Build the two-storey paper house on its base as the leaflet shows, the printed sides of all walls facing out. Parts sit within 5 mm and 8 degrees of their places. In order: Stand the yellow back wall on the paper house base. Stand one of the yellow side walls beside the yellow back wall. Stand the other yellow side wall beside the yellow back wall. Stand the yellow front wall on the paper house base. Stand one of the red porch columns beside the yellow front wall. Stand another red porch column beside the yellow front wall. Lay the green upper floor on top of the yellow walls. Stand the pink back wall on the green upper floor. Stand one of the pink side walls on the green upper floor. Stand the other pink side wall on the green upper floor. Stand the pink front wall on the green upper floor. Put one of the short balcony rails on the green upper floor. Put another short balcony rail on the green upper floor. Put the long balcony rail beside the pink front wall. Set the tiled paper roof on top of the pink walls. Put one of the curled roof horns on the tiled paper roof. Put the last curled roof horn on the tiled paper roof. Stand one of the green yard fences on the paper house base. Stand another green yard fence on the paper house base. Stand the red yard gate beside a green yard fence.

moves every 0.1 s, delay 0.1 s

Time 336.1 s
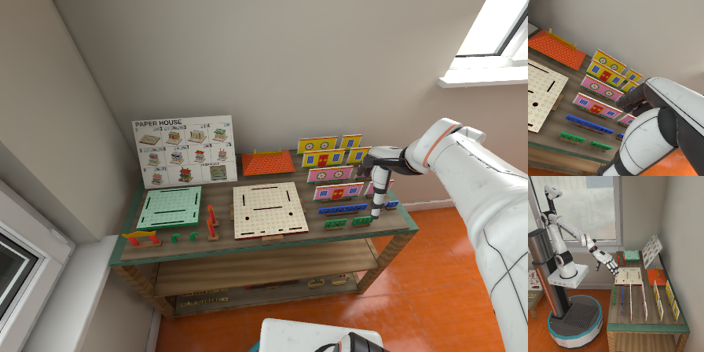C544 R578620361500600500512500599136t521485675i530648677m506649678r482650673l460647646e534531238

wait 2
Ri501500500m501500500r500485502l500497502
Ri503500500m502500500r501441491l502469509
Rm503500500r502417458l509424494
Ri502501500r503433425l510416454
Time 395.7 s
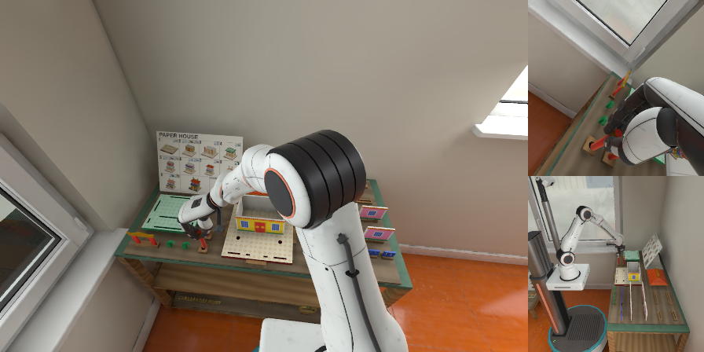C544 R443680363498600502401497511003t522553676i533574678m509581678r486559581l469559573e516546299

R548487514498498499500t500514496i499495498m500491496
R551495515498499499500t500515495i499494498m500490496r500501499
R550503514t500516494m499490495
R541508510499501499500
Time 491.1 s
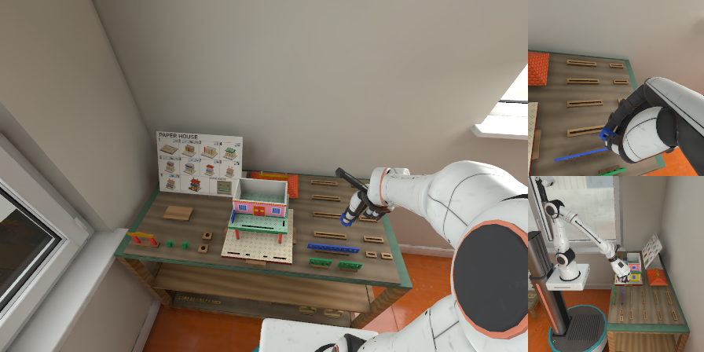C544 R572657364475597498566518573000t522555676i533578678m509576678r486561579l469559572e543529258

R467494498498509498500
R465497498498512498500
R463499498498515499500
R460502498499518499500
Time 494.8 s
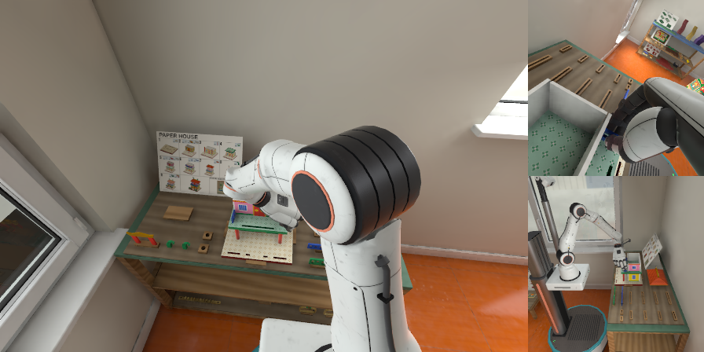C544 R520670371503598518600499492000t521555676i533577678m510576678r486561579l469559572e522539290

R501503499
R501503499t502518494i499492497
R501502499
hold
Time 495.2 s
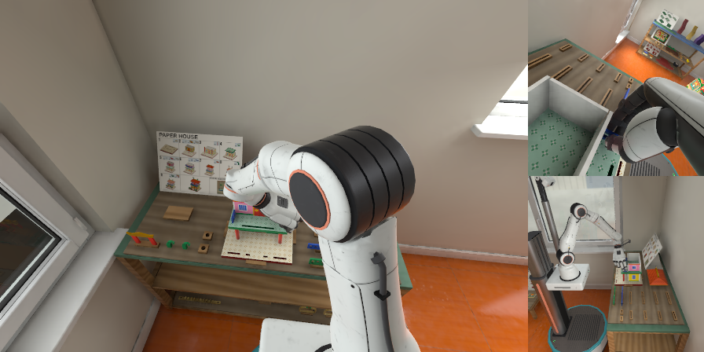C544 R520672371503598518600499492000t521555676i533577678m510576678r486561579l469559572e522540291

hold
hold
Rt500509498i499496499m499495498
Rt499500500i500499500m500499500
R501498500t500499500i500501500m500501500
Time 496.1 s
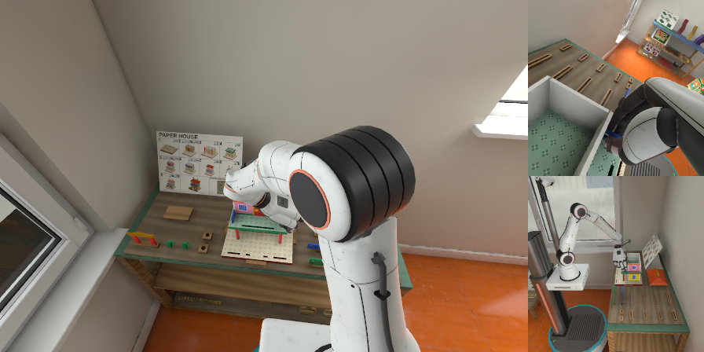C544 R520671371503598518600499492006t521552676i534579677m510579678r486561579l469559572e522540291

Rt500497501m499505500l500498504
Rt500498500i500503500r500497509l501497508
R501497499r500499506
R501493499r499500505l500500504
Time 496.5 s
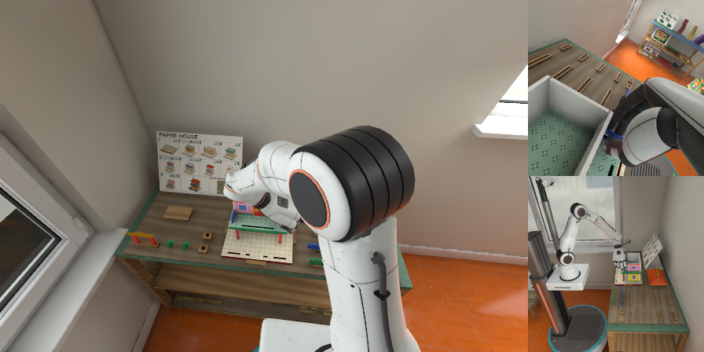C544 R520672371503598518600499492014t521548677i534584677m509584678r486558587l469556579e522540291

R501487499r500500503l500500502
R501480499r500500503l500500502
R507478496499504501500l501500502
R519483490496514503500r500499502l501500502
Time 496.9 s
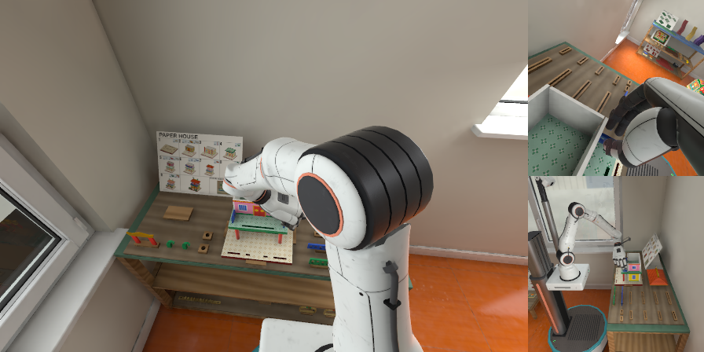C544 R520665371502598518600499491015t521548676i534584678m509584678r486558592l469556583e524538288

R531494485494523506500
R538506484493528507500
R541515485493531508500
R539521489494532509500
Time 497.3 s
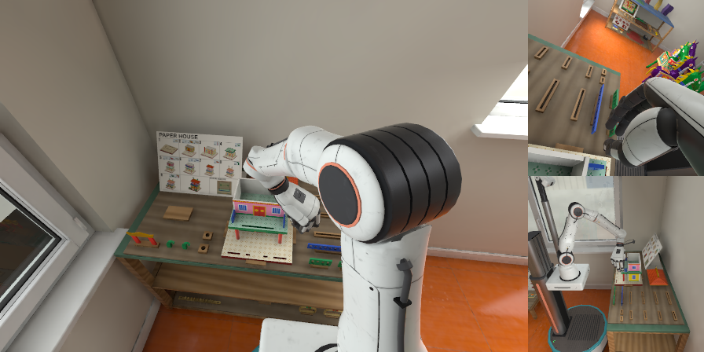C544 R533664364498600509590506456015t521548676i534584678m509584678r486557593l470556584e529537289

R538525493494532509500
R536529497495532510500
R535530498497532510500
R536529496498532511500
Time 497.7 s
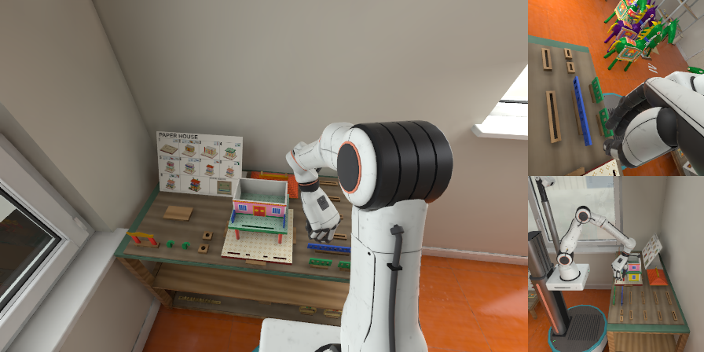C544 R549676362486599505556512418015t521548676i534584678m509584678r486557593l470556584e538542301

R538528492500533511500
R537526490502532511500
R534523490503529510500
R526517492503522507500
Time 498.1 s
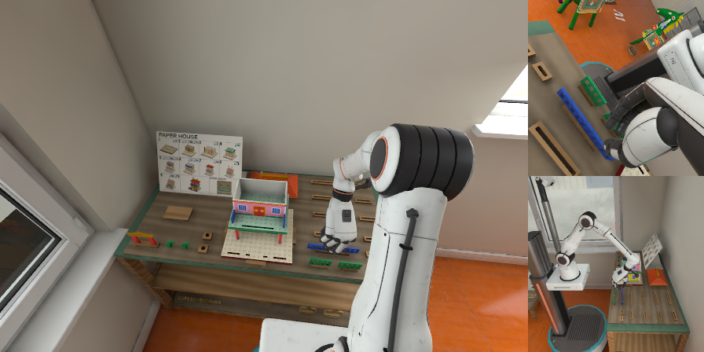C544 R564689359474595515507518402015t521548676i534584678m509584678r486557593l470556584e553549308

R516510495502515504500
R507504497
hold
hold
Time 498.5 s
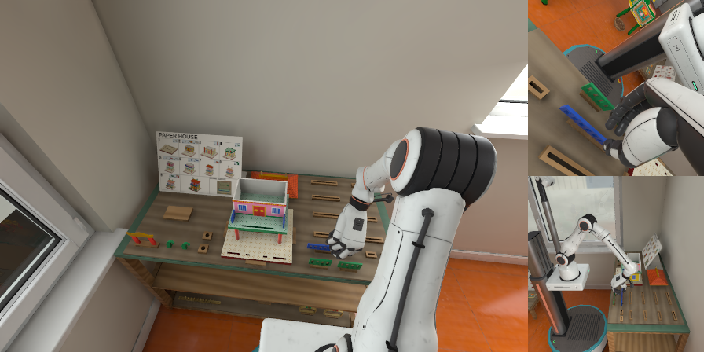C544 R570693358472593522488520403015t521548676i534584678m509584678r486557593l470556584e562551309

hold
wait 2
R499499499
hold
R499499499
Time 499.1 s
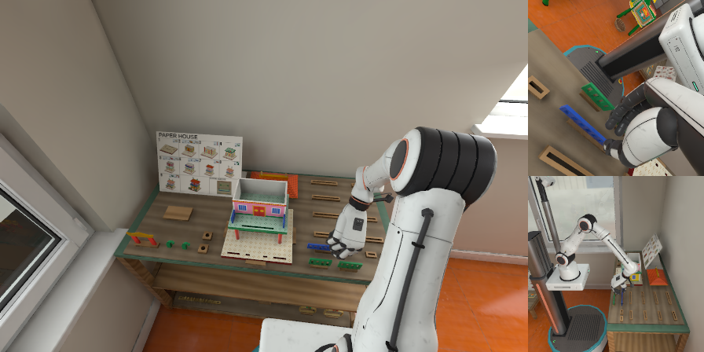C544 R570693358473594522488520403015t521548676i534584678m509584678r486557593l470556584e561551309

hold
hold
Rt499493500i498496500m498497500
hold
Ri498496500
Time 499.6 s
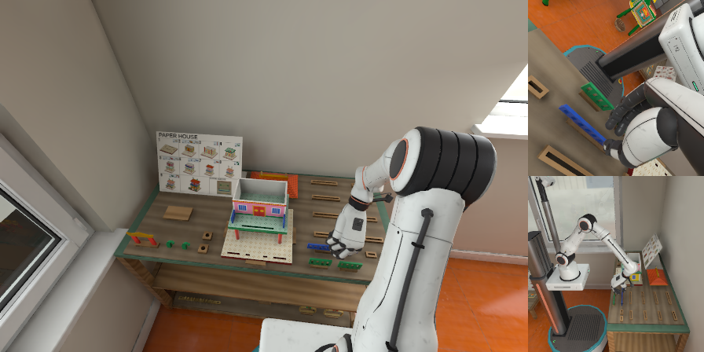C544 R569693358473594522488520403016t521546677i533583678m508584678r486557593l470556584e561551309

Ri498496500m499499500
Rm499499500
Ri499500500
hold
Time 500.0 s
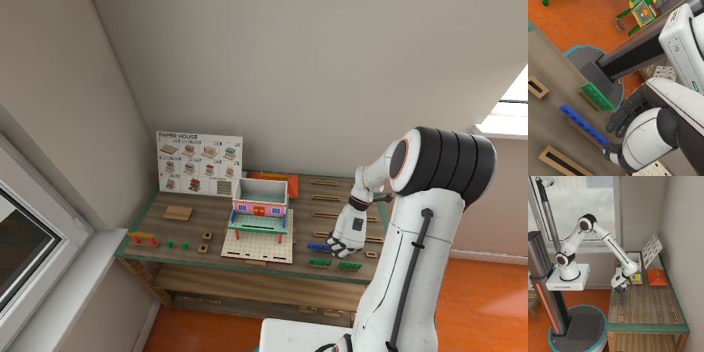C544 R569693358473594522488520403017t520541677i530578678m506581678r486557593l470556584e561551309

hold
hold
R500504500
R501509501499501500500
R501515500
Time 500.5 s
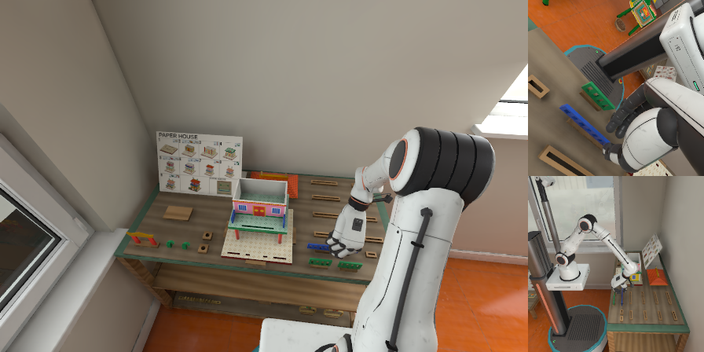C544 R570694358473594522488520403017t520541676i530579678m506581678r486557593l470556584e562551309

R500519499
R500516499
R500509499
R500504499
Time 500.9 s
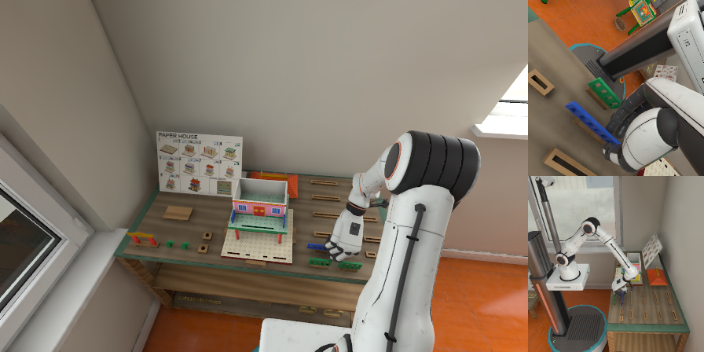C544 R570701359473594521488519403017t520541676i530579678m506581678r486557593l470556584e563555313

hold
hold
hold
hold
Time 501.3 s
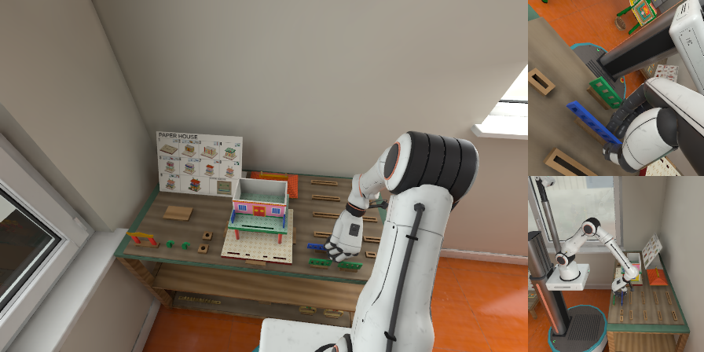C544 R570702359473594522488519403017t520541676i530579678m506581678r486557593l470556584e563556314

Rt500504501i499492497m500492496
hold
Rt500506501i500492497m500493496
Rt501509500i500496498
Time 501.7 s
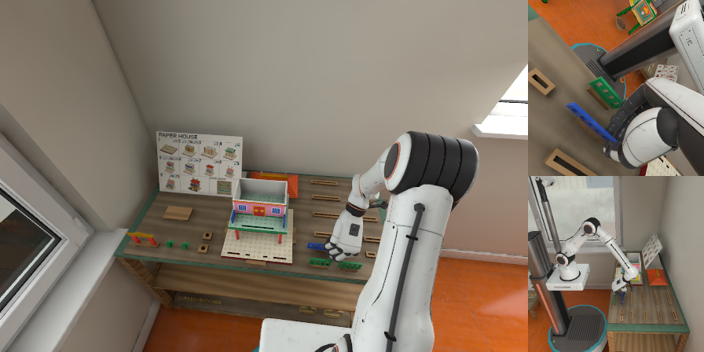C544 R570702359473594522488519403007t520545677i529572675m506573674r486557593l470556584e563556314

Rt501510499i500496498
Rt502513498i499495498
Rt502517496i499492497
R500499499t503518495m501498499
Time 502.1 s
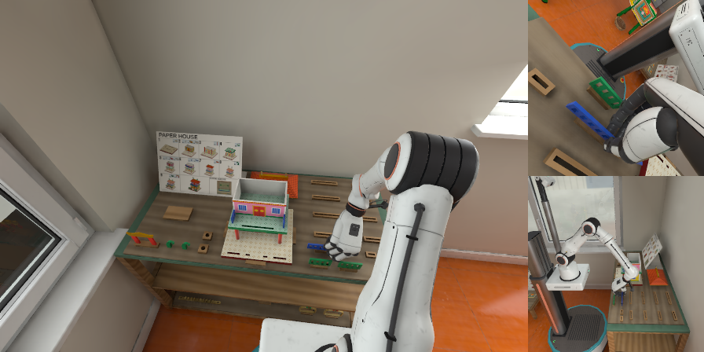C544 R570702359473594522488519403001t521550678i529572675m506572674r486557593l470556584e563556314

Rm501496498
Ri500492497m501494498
hold
hold
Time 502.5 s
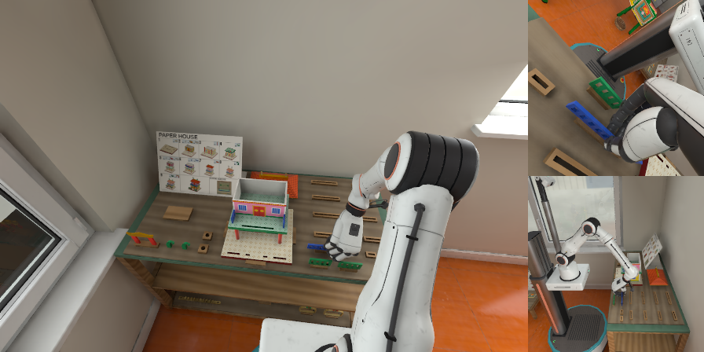C544 R570702359473594522488519403000t521551678i530573676m507573674r486557593l470556584e563556314

R500492499
R499483498
R493473493500502501500
R484468487500505501500
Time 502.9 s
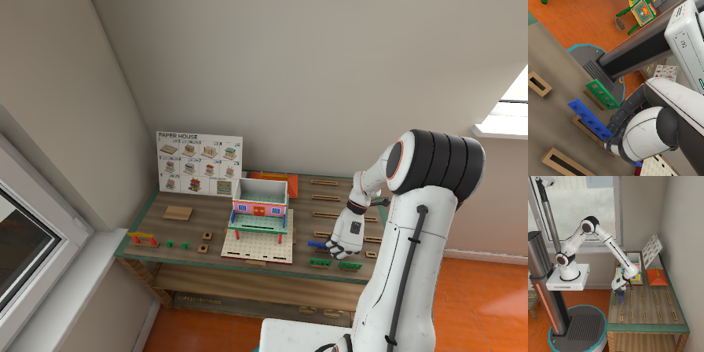C544 R569697358473594522487519403000t522551678i530573676m507572674r486557593l470556584e562554312

R472466480500508500500
R461466477499509501500
R456469480499506501500
R453470487
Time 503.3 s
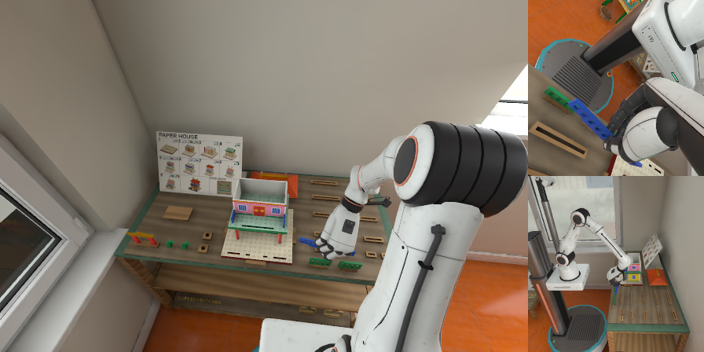C544 R556682350475594525476519405000t522551678i530573676m507572674r486557593l470556584e555542299

R452470498499495501500
R452471510499490501500
R452475518499488501500
R450479519500489501500
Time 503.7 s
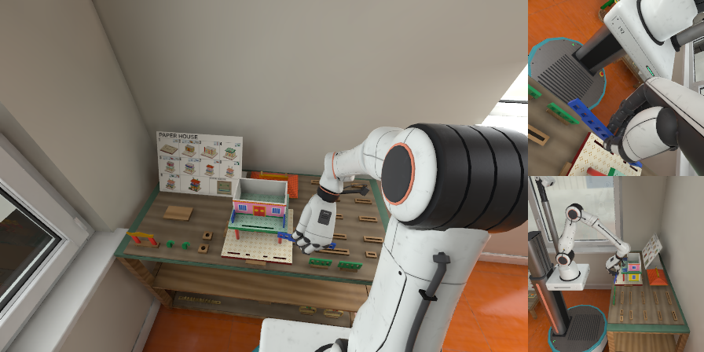C544 R534669351474594523484519403000t522551678i530573676m507572674r486557593l470556584e546536289

R447485515
R444490511501500501500
R445497510501502501500
R449501511501503502500
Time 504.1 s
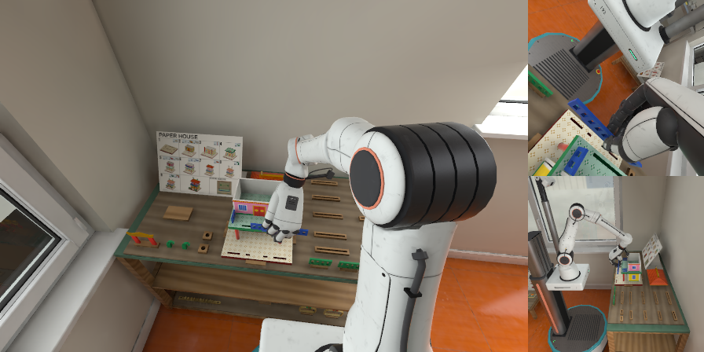C544 R511664357474594521490520402000t522551678i530573676m507572674r486557593l470556584e538537291

R459504513
R473504511501500502500
R487502507
R497500502
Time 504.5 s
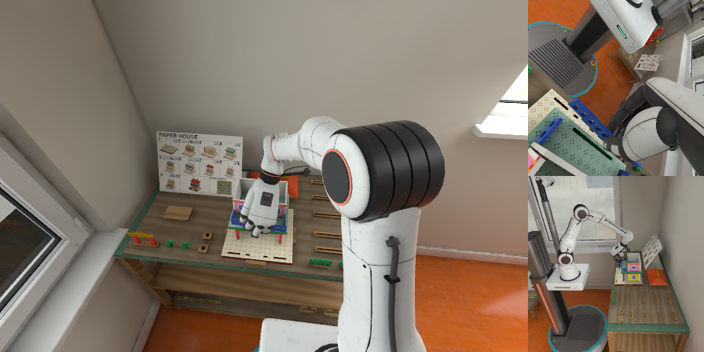C544 R495665362474594522488520403000t522551678i530573676m507572674r486557593l470556584e532540296

hold
hold
hold
hold
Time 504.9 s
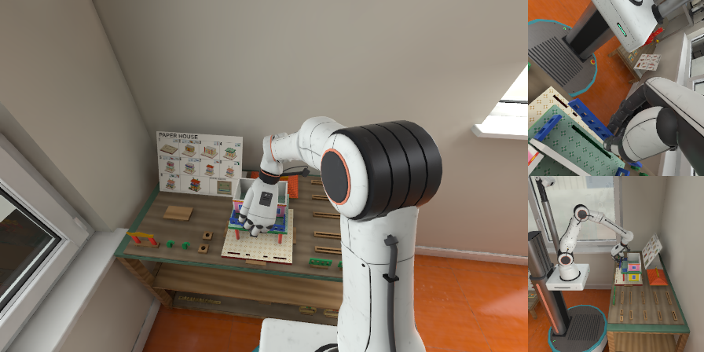C544 R495665363472593523488520403000t522551678i530573676m507572674r486557593l470556584e532541297

R502500500
hold
hold
hold
R501500504498498500500
